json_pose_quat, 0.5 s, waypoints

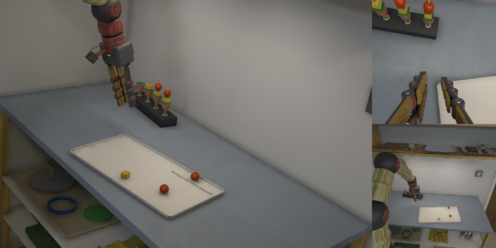R 651 115 113, 29 -2 -96, 29 -95 10, 27. Base. Camera 121 -1260 691, 43 81 -40, 90 -42 12
{"arm": {"position": [0.651, 0.115, 0.113], "rotation": [0.030, 0.977, 0.155, 0.141], "gripper": 0.027}, "base": [0.000, 0.000, 0.000]}

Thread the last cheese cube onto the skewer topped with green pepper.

{"arm": {"position": [0.587, -0.070, 0.083], "rotation": [0.015, 0.958, 0.283, 0.051]}}
